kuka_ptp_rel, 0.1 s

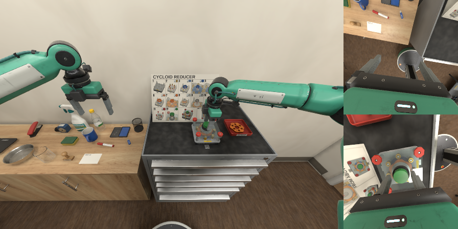R joints 103 43 -104 106 -82 82 -29, 570 -196 102, 0 1 -100, -100 0 0, 56. L joints 102 59 -80 112 104 -106 55, 510 305 237, 0 0 -100, 0 -100 0, 110. Torso joints 690. Base. Camera 141 -1 530, 76 -1 -65, -1 -100 0

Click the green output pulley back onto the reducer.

R: PTP_REL {A1 0.09, A2 0.03, A3 0.05, A4 -0.02, A5 0.09, A6 0.10, A7 -0.05}
R: GRIP(59.0)
